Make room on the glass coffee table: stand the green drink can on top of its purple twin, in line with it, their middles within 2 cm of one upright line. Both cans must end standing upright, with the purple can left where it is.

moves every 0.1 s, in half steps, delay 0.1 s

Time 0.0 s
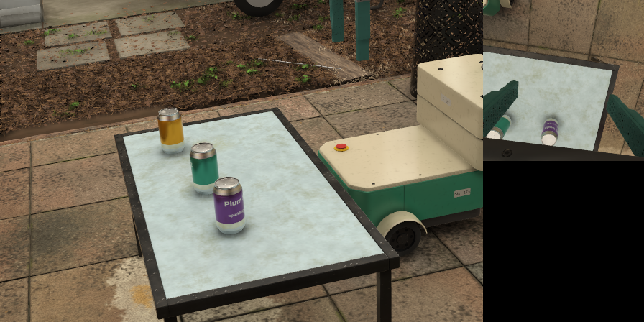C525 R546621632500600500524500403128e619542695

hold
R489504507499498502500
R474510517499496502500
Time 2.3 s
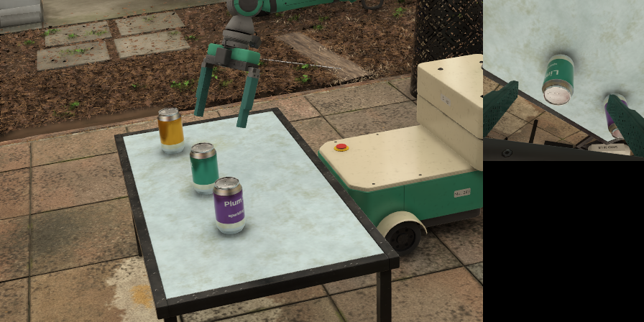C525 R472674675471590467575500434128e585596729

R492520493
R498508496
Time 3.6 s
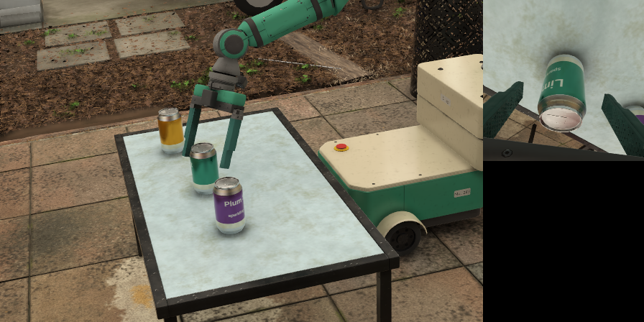C525 R462696666470589466575500434112e567596726

R488530486
R494518491
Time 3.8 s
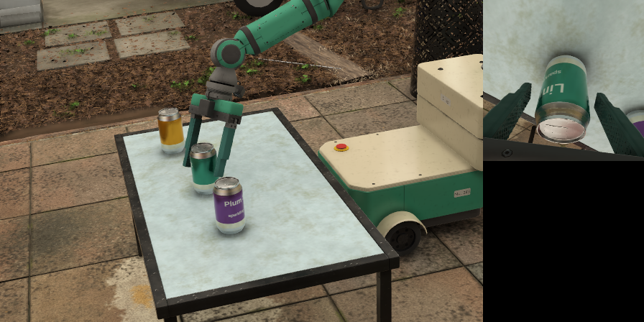C525 R460700664471590466575500434092e562595724

R498508496
hold
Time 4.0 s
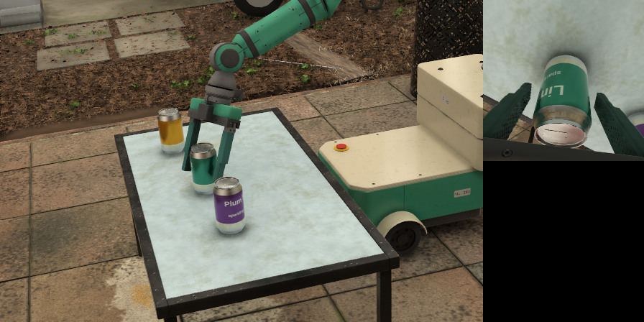C525 R460701664471590466575500434092e560595723

hold
R500500500500500500464
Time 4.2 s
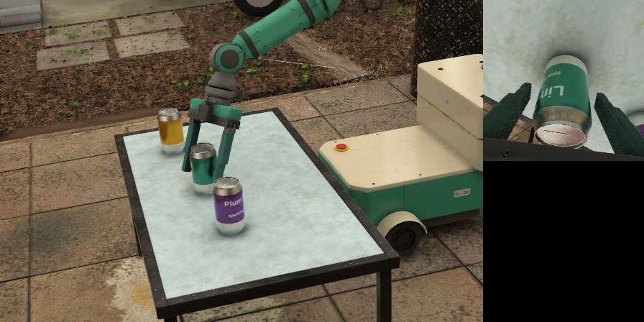C525 R460702664471589466575500434092e560594723

hold
hold
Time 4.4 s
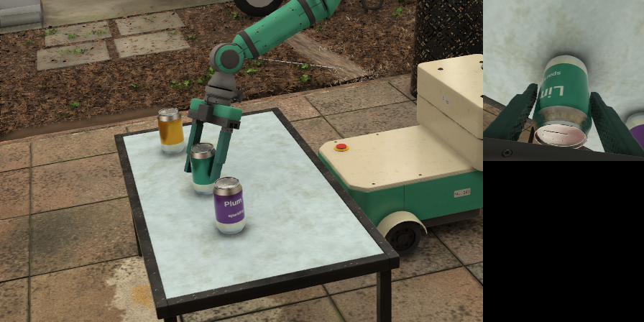C525 R460702664471590466575500434063e560594723

hold
hold
R500500500500500500492
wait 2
R500486500
R501468498
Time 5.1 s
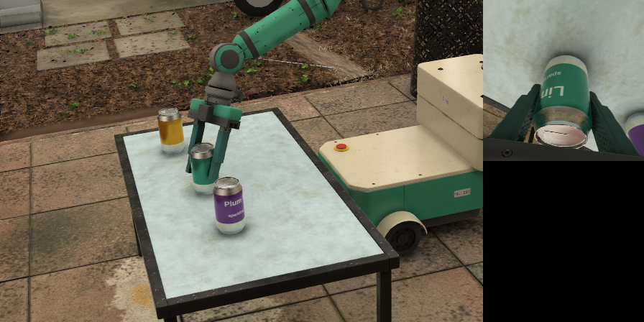C525 R460702664471590466575500434064e560594723

R503448490500498500500
R506432483500496500500
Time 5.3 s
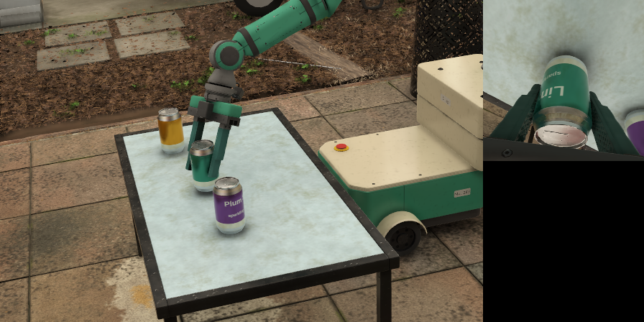C525 R460699664471589466575500434064e561594723

R510422468500494500500
R514418454500492500500
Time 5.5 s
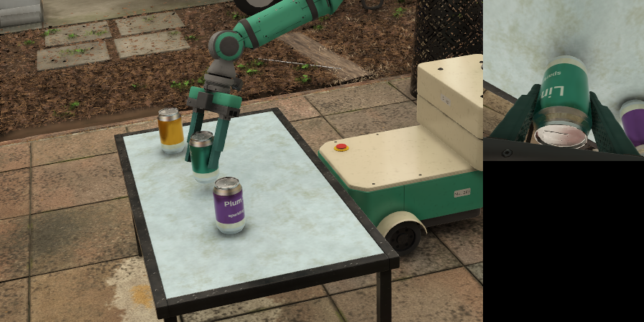C525 R461692662471589466576500435064e565594722

R518422443500490500500
R520428435499488502500
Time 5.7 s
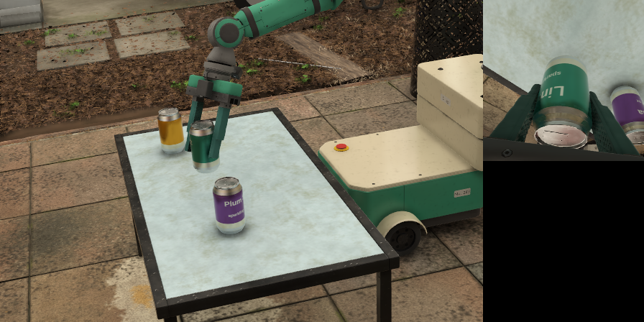C525 R462683657472590465578500437064e567592719

R523438427500488500500
R524444421500488500500
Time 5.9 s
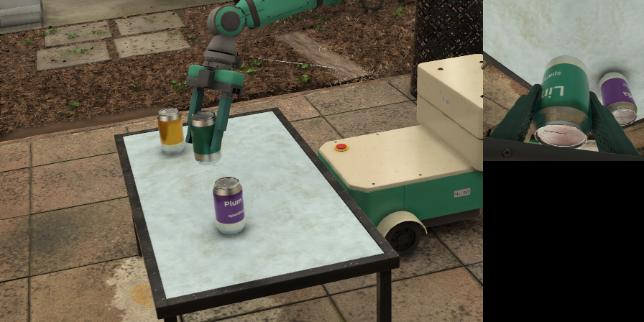C525 R464675650473589464581500441064e569589716

R527454416500488500500
R528464414500488500500
